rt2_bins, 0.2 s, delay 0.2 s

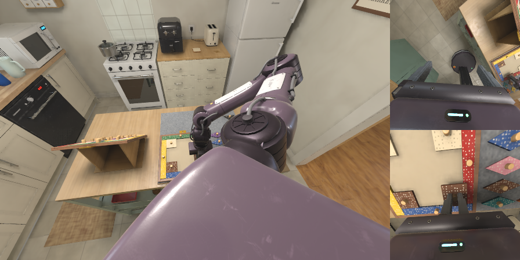R 244 -343 75, 0 0 -100, -77 -64 0, 13. L 510 222 452, 0 0 -100, 0 -100 0, 110. Base. Head -57 52. Camera 96 -64 720, 33 -51 -79, -84 -54 0

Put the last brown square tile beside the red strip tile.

0 128 130 124 128 128 128 237 128 128 128 128 128 128 0 128 128 128 128 128
